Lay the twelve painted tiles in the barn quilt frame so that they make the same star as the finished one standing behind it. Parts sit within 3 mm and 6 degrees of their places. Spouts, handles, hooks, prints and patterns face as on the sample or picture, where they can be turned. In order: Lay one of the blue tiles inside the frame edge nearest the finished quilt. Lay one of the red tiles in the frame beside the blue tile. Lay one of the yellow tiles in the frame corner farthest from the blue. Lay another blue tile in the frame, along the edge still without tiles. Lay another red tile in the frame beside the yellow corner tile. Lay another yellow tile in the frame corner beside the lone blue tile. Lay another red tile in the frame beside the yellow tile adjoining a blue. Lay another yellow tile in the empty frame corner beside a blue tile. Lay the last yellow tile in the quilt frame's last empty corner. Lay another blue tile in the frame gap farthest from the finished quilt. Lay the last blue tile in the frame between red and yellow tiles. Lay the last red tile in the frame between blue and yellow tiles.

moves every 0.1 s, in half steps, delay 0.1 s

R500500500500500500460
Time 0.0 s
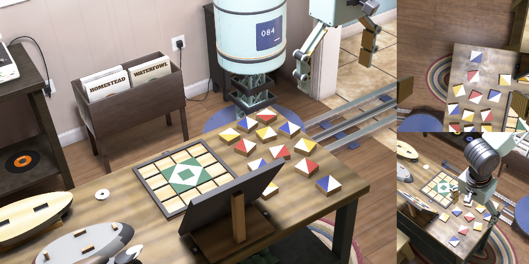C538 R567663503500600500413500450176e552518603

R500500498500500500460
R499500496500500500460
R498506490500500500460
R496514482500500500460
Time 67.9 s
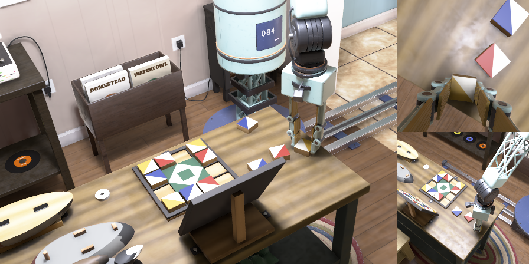C538 R556728524500600500420500560046e549540583

R493450497500502500500
R486448493500504500500
R472458486502508500500
R458468479502512500500
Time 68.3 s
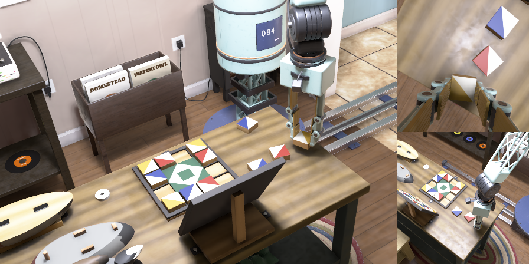C538 R554718523500600499421501561046e546533587

R440484469502514500500
R426492461500514500500
R412498456498516500500
R407498453498516502500
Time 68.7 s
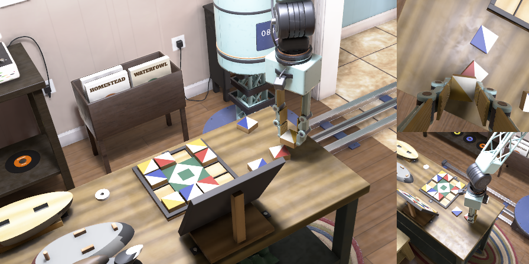C538 R540714517501600501428500569046e536535585

R405498452498516502500
R405502452498516502500
R405504452497516503500
R405504452497516503500
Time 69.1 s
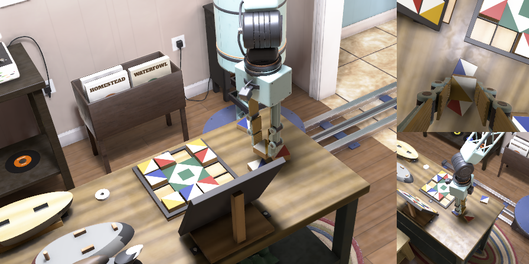C538 R521714507502600501436500577046e523541582

R412508456497514503500
R421514460497514503500
R438516469497514503500
R453518476498514502500
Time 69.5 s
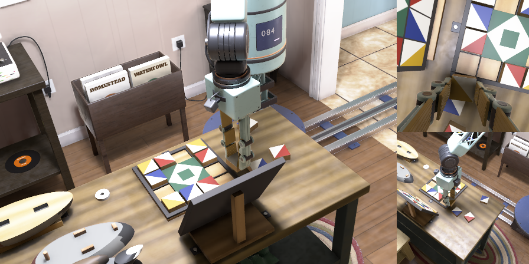C538 R501717497502600500446500584046e513547578

R470516484498510502500
R484512491498506502500
R493506495
hold
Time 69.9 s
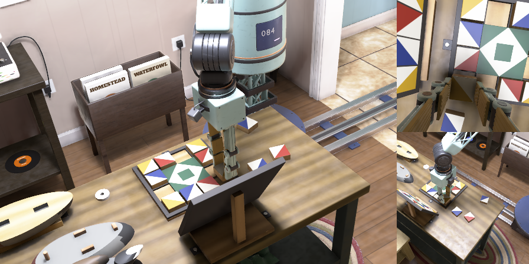C538 R497719495501600500450500587046e511551576

hold
hold
R500512500
R500524500
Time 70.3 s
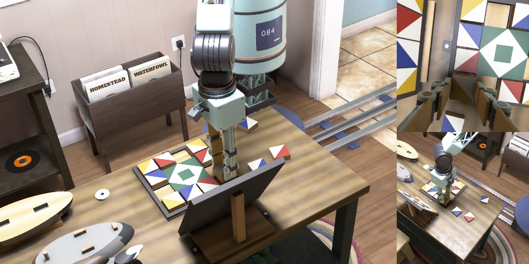C538 R497719495500600500450500587046e511551576

R502530500
R502524500
R500516500
R500512500
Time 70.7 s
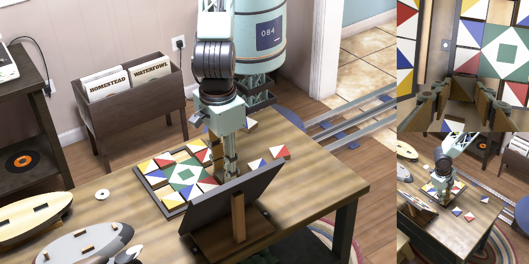C538 R497725494500600500450500587046e511554574

R500506500
hold
hold
R500502500498502500513
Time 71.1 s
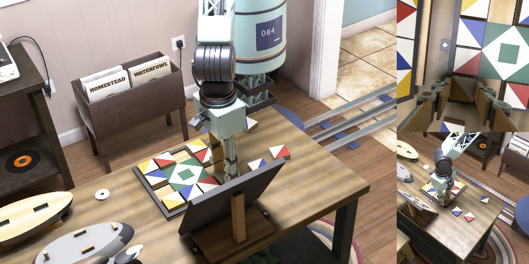C538 R497726494501600500450500587046e511555574

hold
hold
R500502500
hold
